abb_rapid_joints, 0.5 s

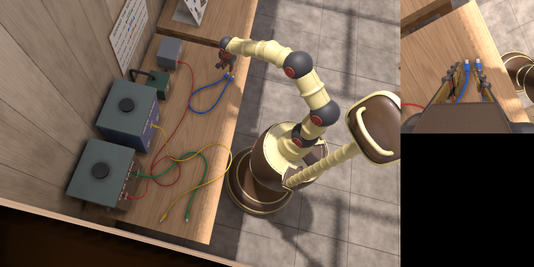R joints 23 4 48 76 -19 52 91, 544 -289 105, -6 -25 -97, -98 22 0, 30. Torso joints 109. Base. Camera 347 668 1454, 11 -35 -93, -90 -43 5
MoveAbsJ [22.6,3.7,47.7,75.5,-18.5,52.0,91.4], vmax, fine, tool0;
g_MoveTo 29.7;
Set_torso [109.1];
Set_base [0.0,0.0,0.0];

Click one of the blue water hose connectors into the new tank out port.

MoveAbsJ [21.5,5.5,49.3,75.4,-20.0,49.4,93.6], vmax, fine, tool0;
g_MoveTo 30.2;
Set_base [0.2,0.0,0.0];
